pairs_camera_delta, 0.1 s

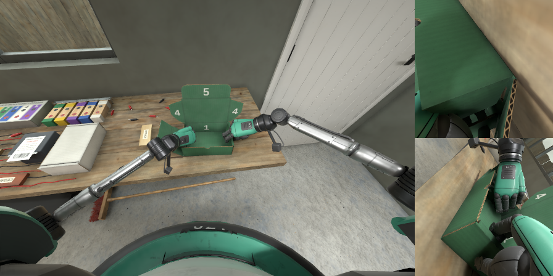R 114 7 628, -18 36 92, -98 -5 -17, 6, tips 16 48 123, 23 69 125, 7 69 125, -10 44 58, -22 42 51. L -105 -19 668, -23 -31 92, -97 9 -21, 0, tips 16 -35 107, 20 -49 106, 7 -46 64, -10 -44 56, -22 -42 51. Base. Head 1 50. Camera 534, 0 -61 -79

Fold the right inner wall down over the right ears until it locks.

R: position x=-4 y=+0 z=+1 rotation rx=-0.5 ry=+6.5 rz=-2.1 grip=-3 thumb thumb_x=+0 thumb_y=-1 thumb_z=+0 index index_x=+0 index_y=+1 index_z=+0 middle middle_x=+0 middle_y=+1 middle_z=+1 ring ring_x=+0 ring_y=+0 ring_z=+0 little little_x=+0 little_y=+0 little_z=+0 | L: position x=-3 y=+2 z=+5 rotation rx=+0.8 ry=-0.2 rz=+0.1 thumb thumb_x=+5 thumb_y=-25 thumb_z=-17 index index_x=+4 index_y=+18 index_z=-14 middle middle_x=+0 middle_y=+0 middle_z=+0 ring ring_x=+0 ring_y=+1 ring_z=+0 little little_x=+0 little_y=+0 little_z=+0 | base forward=+0 left=+0 turn_left=+0.0 | head pan=+0.1 tilt=-0.1
